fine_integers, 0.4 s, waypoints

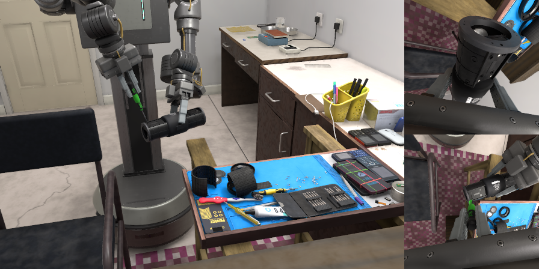R 621 15 257, -10 29 -95, -33 89 30, 16. L 574 142 122, 60 -22 -77, 79 31 53, 69. Camera 1620 47 611, -88 15 -46, 18 98 -3
62112,1548,25720,5396,-30138,-4674,1563,57364,14183,12237,15141,19421,2729,6917

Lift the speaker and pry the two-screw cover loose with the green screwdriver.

62677,1828,25835,5239,-29791,-4493,0,57277,14153,12352,15164,19349,2709,4977
